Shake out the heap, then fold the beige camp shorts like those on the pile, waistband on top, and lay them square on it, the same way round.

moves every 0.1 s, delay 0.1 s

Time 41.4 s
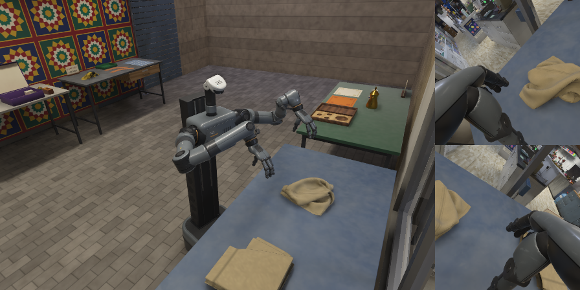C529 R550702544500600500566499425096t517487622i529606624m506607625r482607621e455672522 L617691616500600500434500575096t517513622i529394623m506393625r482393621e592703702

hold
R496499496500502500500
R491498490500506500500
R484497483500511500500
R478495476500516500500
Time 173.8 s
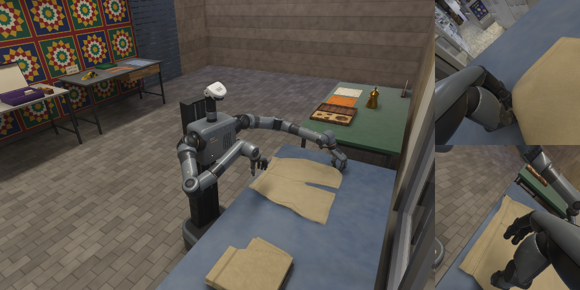C529 R547734586500600500557500582062t517507624i527586625m506586624r484586621e461714527 L680762623496600496427500568004t517465624i524444626m506445625r487445621e595712697

Lt500493499i499508498m500506499r500505500
Lt500493499m500506499r500505500
Lt501488496i499508497m500503498r500505500
Lt503473490i499514494m500507496
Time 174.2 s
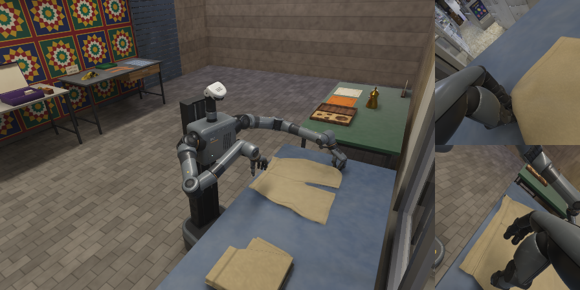C529 R547734586500600500557500582062t517507624i527586625m506586624r484586621e461714527 L680762623496600496427500568000t516466625i524449625m506449625r487450621e595712697

Lt506461482i498521490m500510494
Lt508458479i498522489m500511494
hold
Lt508460480
hold
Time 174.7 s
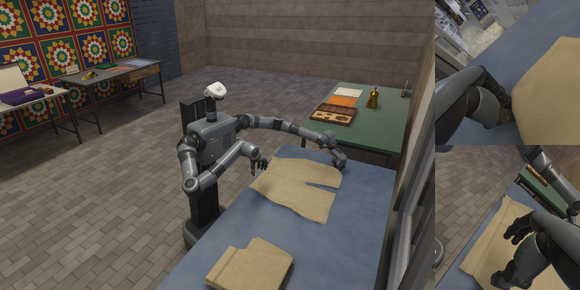C529 R547734586500600500557500582062t517507624i527586625m506586624r484586621e461714527 L680762623496600496427500568000t513463624i524451625m506449624r487453621e595712697

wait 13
L504501501
L508501503
L513501505
L517500507
L518499508
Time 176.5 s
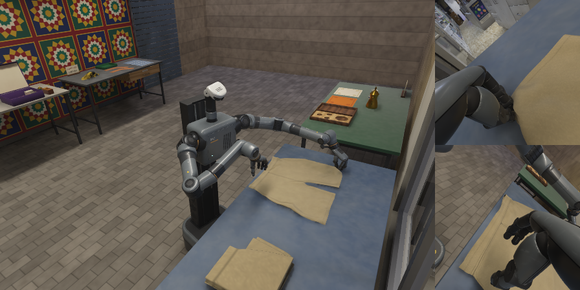C529 R547734586500600500557500582062t517507624i527586625m506586624r484586621e461714527 L684762624496600496427500569000t513463624i524451625m506449624r487453621e596712693

L518499507
L515498506
L511497504
L505498502500500500500
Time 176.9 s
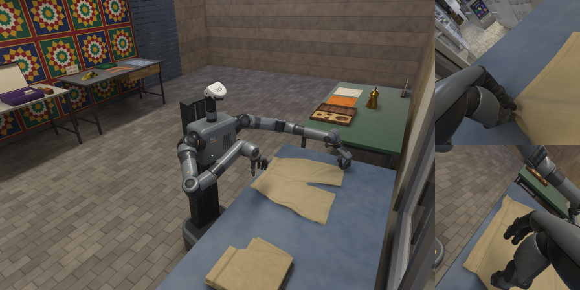C529 R547734586500600500557500582062t517507624i527586625m506586624r484586621e461714527 L691762626495600496427500569000t513463624i524451624m506449625r487453621e598712689

hold
hold
hold
L500494500
L499487499
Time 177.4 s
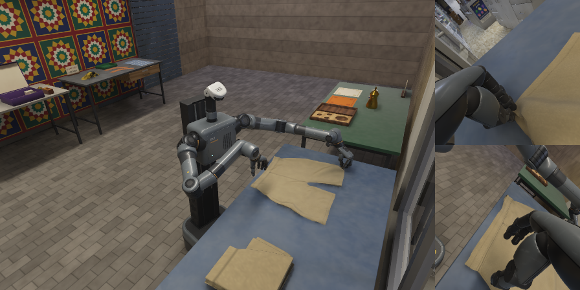C529 R547734586500600500557500582062t517507624i527586625m506586624r484586621e461714527 L692761627495600496427500569000t513463624i524451624m506449625r487453621e598712688

L497479498
L494473498
L493471498
L493472497
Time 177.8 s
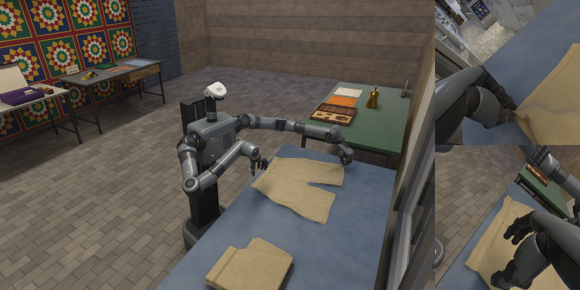C529 R547734586500600500557500582062t517507624i527586625m506586624r484586621e461714527 L690752626496600496427500568000t513463624i524452624m506449625r487453621e598708691

L492472497e500486508
L491472496
L490472496
L489473496
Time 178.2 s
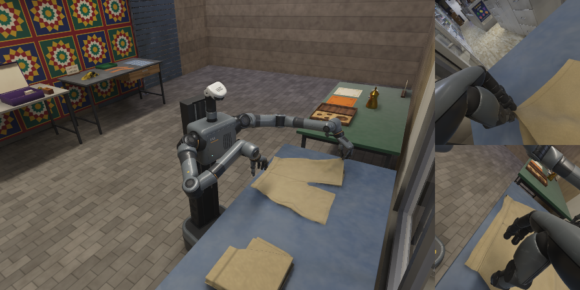C529 R547734586500600500557500582062t517507624i527586625m506586624r484586621e461714527 L687741625496600496427500568000t513463624i524452624m506449625r487453621e598704693

L491478496
L493485497
L496492498
hold
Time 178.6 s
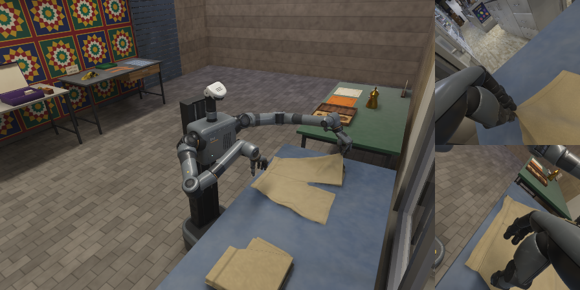C529 R547734586500600500557500582062t517507624i527586625m506586624r484586621e461714527 L684732624496600496427500568000t513462624i524452624m506449625r487453621e598700695

hold
hold
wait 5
L500503498
L501508495
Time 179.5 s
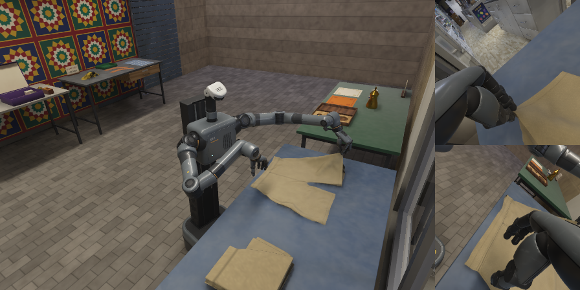C529 R547734586500600500557500582062t517507624i527586625m506586624r484586621e461714527 L683731623495600496427500568000t513462624i524452624m506449625r487453621e598700696

L501513492
L502516490
L502519491
L503519494
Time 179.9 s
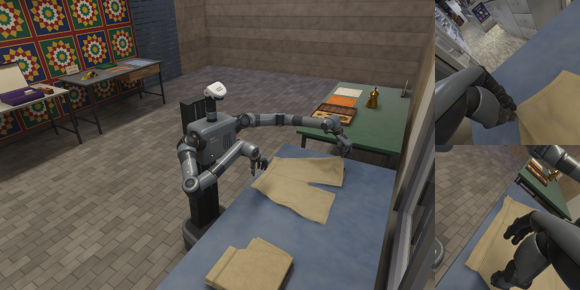C529 R547734586500600500557500582062t517507624i527586625m506586624r484586621e461714527 L684737620495600496427500568000t513462624i524452624m506449625r487453621e598704693

L503520496
L503519497
L503520498
L504519500
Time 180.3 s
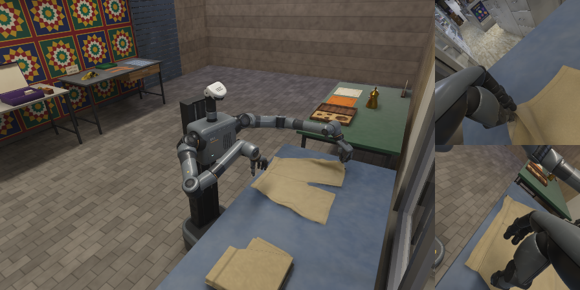C529 R547734586500600500557500582062t517507624i527586625m506586624r484586621e461714527 L685746618495600496427500569000t513462624i524452624m506449625r487453621e598707690

L503517501
L503512502
L501506501
L500502500
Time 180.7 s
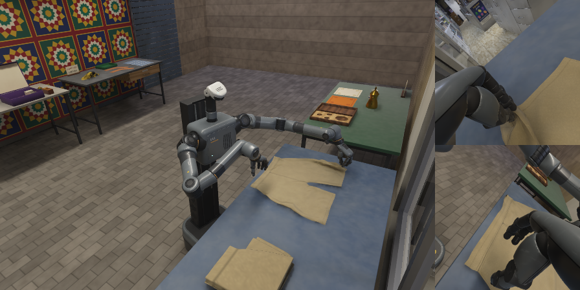C529 R547734586500600500557500582062t517507624i527586625m506586624r484586621e461714527 L686752618495600496427500569000t513462624i524452624m506449625r487453621e598709689

hold
hold
L500501500t509462481i498520490r500499500
L500503500t507475489i499508496m500502498r499491501
L500505500t504503499i501486502m500488500r498477502
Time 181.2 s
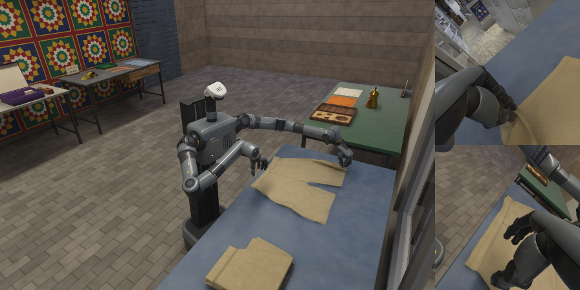C529 R547734586500600500557500582062t517507624i527586625m506586624r484586621e461714527 L686753618495600496427500569000t513463624i524452624m506449625r487452621e598710689

L500504500t504524500i503470501m500476500r497469500
L500502500t504529500i503469499m500472500
Lt501524500i502480499m500480500r499488498
Lt500509499i501492499m500491500r500495499
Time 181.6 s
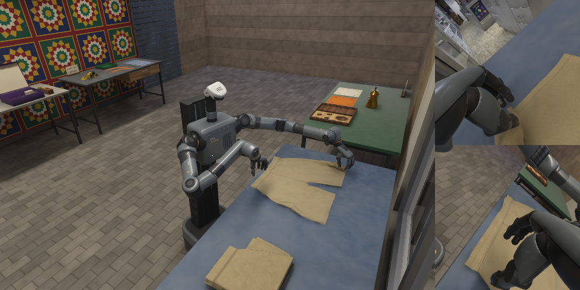C529 R547734586500600500557500582062t517507624i527586625m506586624r484586621e461714527 L687754618495600496427500569035t517479624i526427626m506427625r485424622e598710689

L500499501
L500495502t500499500
L501490503m500501500
L503482507
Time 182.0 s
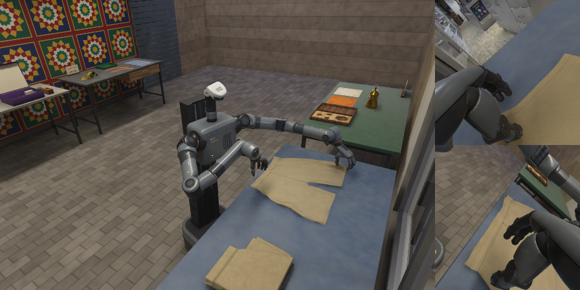C529 R547734586500600500557500582062t517507624i527586625m506586624r484586621e461714527 L687754619495600496427500569053t517488623i527419625m506418625r484419621e598710689

L504477512
L504474515
L504474515
L503480513
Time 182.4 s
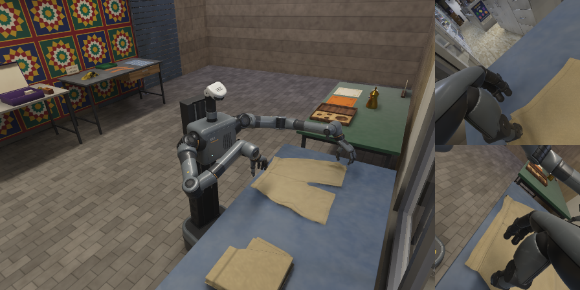C529 R547734586500600500557500582062t517507624i527586625m506586624r484586621e461714527 L688745623496600496427500568052t517487623i527419625m506419625r484419621e599706691

L502486510
L501493506
hold
hold
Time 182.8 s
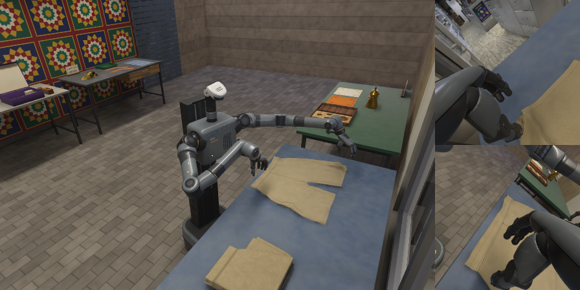C529 R547734586500600500557500582062t517507624i527586625m506586624r484586621e461714527 L689738627495600496427500568052t517487623i527419625m506419625r484419621e599703692

hold
Lt504498501i500497500m500499500
Lt530483499i501485499m500489501r500495501
Lt550460487i504463491m500465500r499483501
Lt549440469i505452481m500445489r497463494
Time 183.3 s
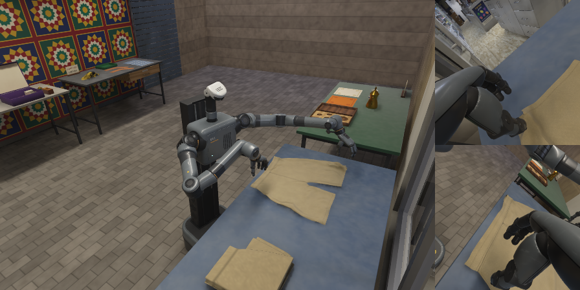C529 R547734586500600500557500582062t517507624i527586625m506586624r484586621e461714527 L690738628495600496427500568052t535479624i528409624m506413626r484416622e599703692

Lt520431456i505457475m500444477r495448480
Lt489444462i503477483m500463477r496457477
Lt482468478i501490490
Lt489489494i500500501m500496496
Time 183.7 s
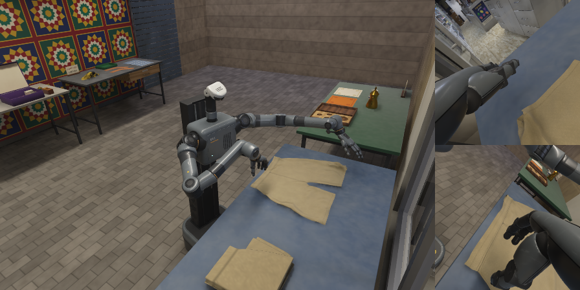C529 R547734586500600500557500582062t517507624i527586625m506586624r484586621e461714527 L690738628495600496427500568029t563400576i533361600m506349603r479359601e599703692

Lt497506505i497522518m500520515r501507506
Lt495521512i494555529m500567521r504544521
Lt483534512i492577522m500598490r508587504
Lt468541502i494566507m500581460r507588466
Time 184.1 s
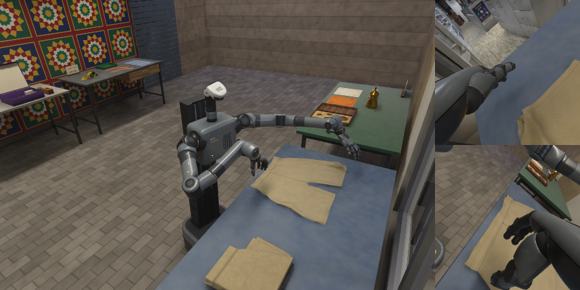C529 R547734586500600500557500582062t517507624i527586625m506586624r484586621e461714527 L689738628495600496427500568000t557412590i528409627m506416623r483405620e599703692

Lt467542491i496539498m500541453r504556450
Lt476535483i498518497m500510474r501517465
Lt482530475i499510497
Lt483529474i499508497r500500494
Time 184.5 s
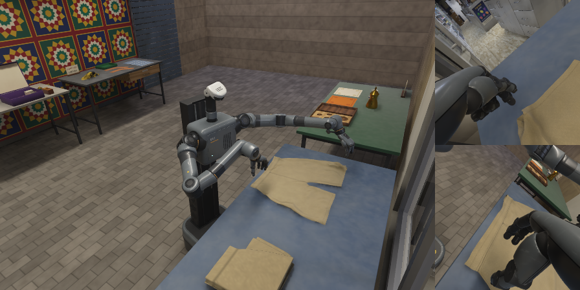C529 R547734586500600500557500582062t517507624i527586625m506586624r484586621e461714527 L689738628495600496427500568000t542421607i524441627m506456576r487460571e599703692

L500502502498501500500t486535477m500500499
L502506507496501499500t492535499i500498499e498500507
L504510512493502499500t493522504i501486505
L504514515489504499500t493520506i501482508
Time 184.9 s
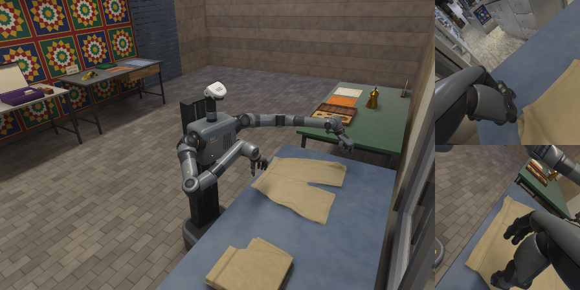C529 R547734586500600500557500582062t517507624i527586625m506586624r484586621e461714527 L690740629496600492428503569000t535436579i522476609m506456575r487460567e598703693

L503518514487504498500t494520506i502478511
L503520513487504498500t494520507i502476513
L502520510488504498500i502475513
L501520506488504498500t494521508i502473514
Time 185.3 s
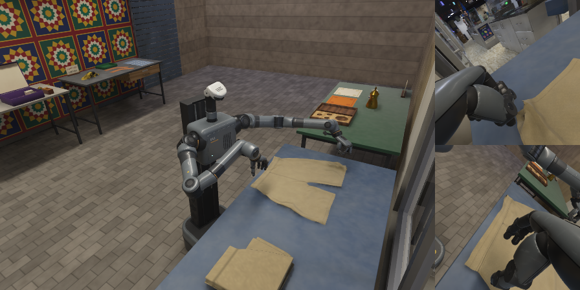C529 R547734586500600500557500582062t517507624i527586625m506586624r484586621e461714527 L692749635497596472433519572000t535436579i521481601m506456575r487460567e595710697

L499520502491503498500i502470516
L498520498t494521508i502474517
L497517495i502472519
L496514494
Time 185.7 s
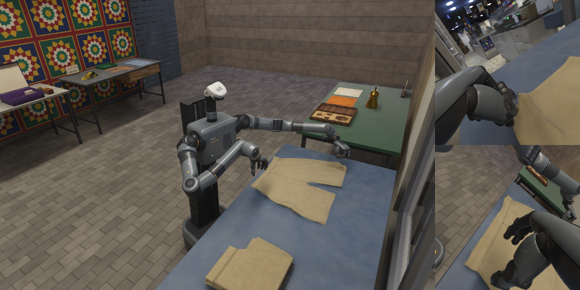C529 R547734586500600500557500582062t517507624i527586625m506586624r484586621e461714527 L691757634497593464436526572000t535436580i522482597m506456575r487460567e594716696

L497508495
Lt494521508i502470520
L499500499t494520508i502476517
Li502474518
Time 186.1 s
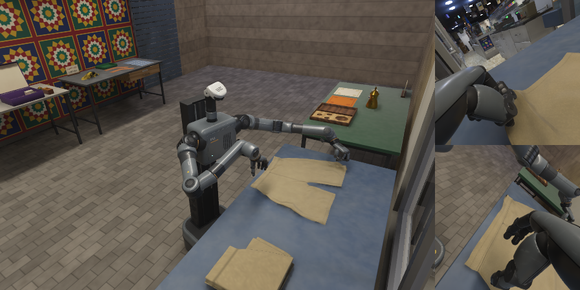C529 R547734586500600500557500582062t517507624i527586625m506586624r484586621e461714527 L690759633497593464435526572000t535436580i522481597m506456575r487460567e593717696

Li502470519
L500497501t494520509i502474518
L501491503t494520508i502471520
L502487504t494520509i502474518
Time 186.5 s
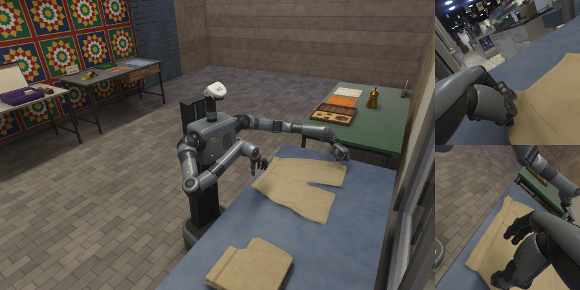C529 R547734586500600500557500582062t517507624i527586625m506586624r484586621e461714527 L690758633497593464435526572000t535436580i522482597m506456575r487460567e593717697

L503487504t494520508i502471519
L502490503t494520509i502474518
Lt494520508i502471520
Lt494520509i502474518
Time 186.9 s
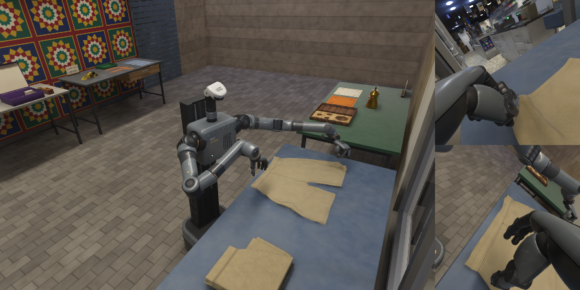C529 R547734586500600500557500582062t517507624i527586625m506586624r484586621e461714527 L691754634497593464435526572000t535436580i522481597m506456575r487460567e594714697

Lt494520508i502471519
Lt493520509i502474518
Lt494520508i502471520
Lt493520509i502474519
Lt494520508i502471520
Lt493520509i502474518
Lt493520508i502471519
Lt493520509i502474518
Lt493520508i502471519
Lt493520509i502474518
Lt493520507i501488506
Lt492519506
Li501489508
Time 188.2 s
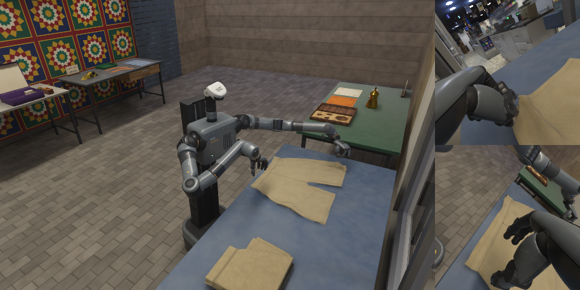C529 R547734586500600500557500582062t517507624i527586625m506586624r484586621e461714527 L691754634497593464435526572000t535436580i522483592m506456575r487460567e594714697

Lt492518505i501491509
Li501491510
Lt492517505i501491510
Lt491516504i500492511
hold
Li500492511
Lt491515504i500492511
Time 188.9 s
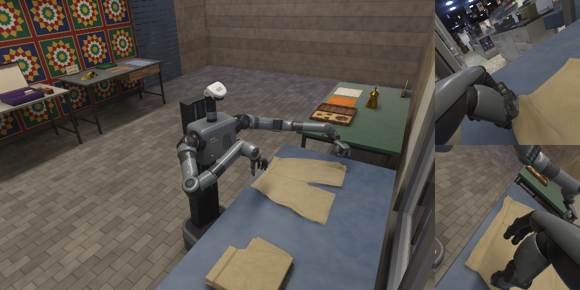C529 R547734586500600500557500582062t517507624i527586625m506586624r484586621e461714527 L691754634497593464435526572000t535438579i521485593m506456575r487460567e594714697

Li500492511
Lt491515503i500492512
Li500491512
Lt501495505i500492510
Lt508497510i501490511
Lt511512517i501491510
Lt514519519i501491509
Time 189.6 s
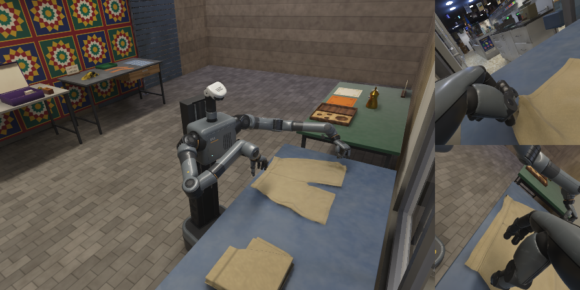C529 R547734586500600500557500582062t517507624i527586625m506586624r484586621e461714527 L691754634497593464435526572000t539434585i522478603m506456575r487460567e594714697

Lt517522516i501491507
Lt518526511i501491506
Lt519528506i501491505
Lt520527501i501491505
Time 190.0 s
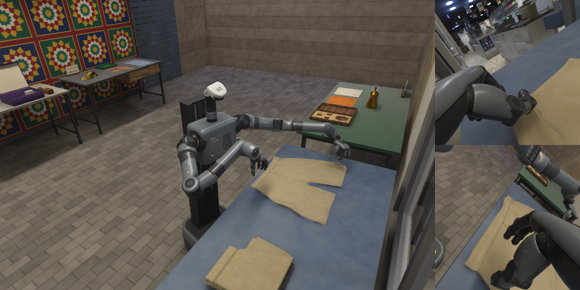C529 R547734586500600500557500582062t517507624i527586625m506586624r484586621e461714527 L691754634497593464435526572000t559462605i522467612m506456575r487460567e594714697

Lt518518497i501490505
Lt516509495i501490505
Lt514503493i501490504
Lt513500492i501490504
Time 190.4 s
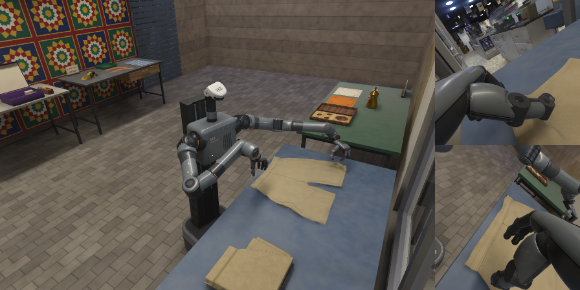C529 R547734586500600500557500582062t517507624i527586625m506586624r484586621e461714527 L691754634497593464435526572013t584484601i524454619m506456575r487460567e594714697

Lt512499491i501490503
Lt512498490i501490503
Lt511497490i501490502
Lt510497489i501489502
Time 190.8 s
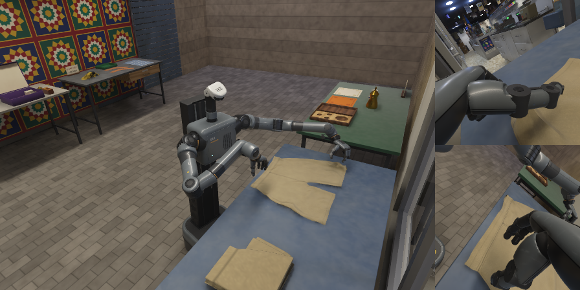C529 R547734586500600500557500582062t517507624i527586625m506586624r484586621e461714527 L691754634497593464435526572017t599483589i525441623m506456575r487460567e594714697

Lt508497490i501489502
Lt506499493i501489501
L499502499i501489501
L497506498i501491500
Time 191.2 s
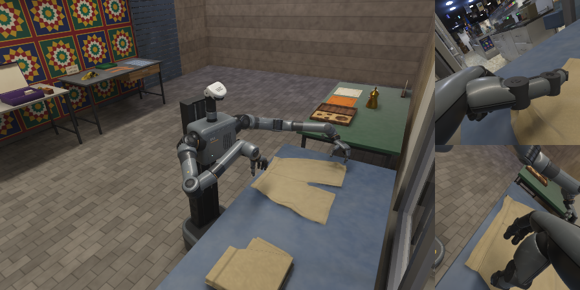C529 R547734586500600500557500582062t517507624i527586625m506586624r484586621e461714527 L691754634497593464435526572022t608480579i526427625m506456575r487460567e594715697

L495511496
L494513495
L495512496e498502503
hold
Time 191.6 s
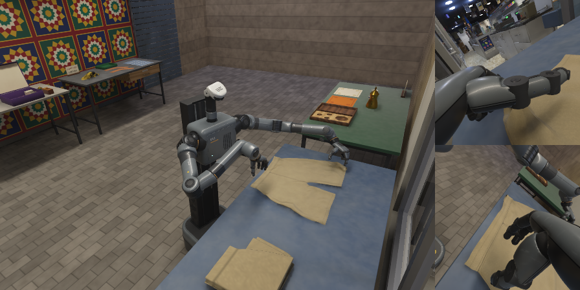C529 R547734586500600500557500582062t517507624i527586625m506586624r484586621e461714527 L689759633497593464435526572025t608480579i526422625m506456575r487460567e593716698

hold
hold
hold
L498501504
L495502507
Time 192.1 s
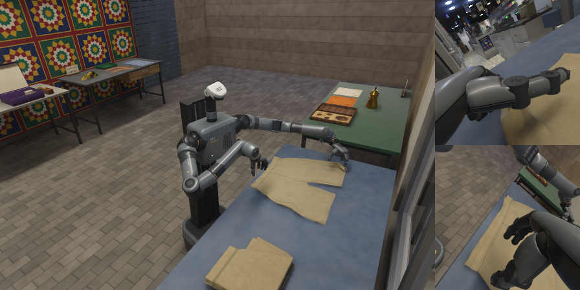C529 R547734586500600500557500582062t517507624i527586625m506586624r484586621e461714527 L689759633497593464435526572025t608480579i526422625m506456575r487460567e593716698

L495506506
L496509503
L498512501
L500510500
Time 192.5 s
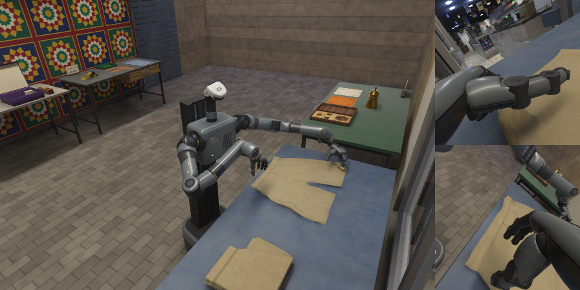C529 R547734586500600500557500582062t517507624i527586625m506586624r484586621e461714527 L687763635497593464435526572025t608480579i526422625m506456575r487460567e591718701

L501506501
L502502503
L505501506
L508500509
